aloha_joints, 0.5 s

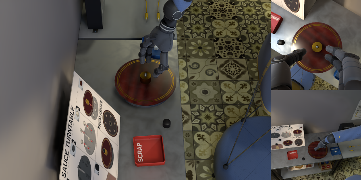R joints 141 11 -121 122 -43 14 -101, 629 117 127, 28 18 -94, 54 -84 -1, 61, tips 0 -43 177, 15 41 178, -15 41 178. Torso joints 452. Base. Camera 556 1321 1422, 7 -64 -77, -99 -10 -1
[2.460, 0.196, -2.106, 2.134, -0.751, 0.238, -1.759, 0.40, 0.000, -0.043, 0.177, 0.015, 0.041, 0.178, -0.015, 0.041, 0.178, 0.452, 0.000, 0.000, 0.000]

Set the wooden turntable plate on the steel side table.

[2.418, 0.176, -2.122, 2.130, -0.749, 0.183, -1.755, 0.37, 0.000, -0.040, 0.177, 0.015, 0.038, 0.178, -0.015, 0.039, 0.178, 0.452, 0.000, 0.000, 0.000]
